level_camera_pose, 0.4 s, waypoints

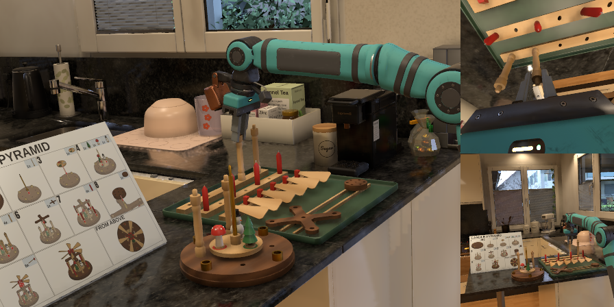R -10 418 1804, -16 98 12, -58 0 -81, 19. Camera 1469, -2 25 97, 100 8 0
R498604701484598512442500419019

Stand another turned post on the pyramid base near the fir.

R498594701483598512442500419000
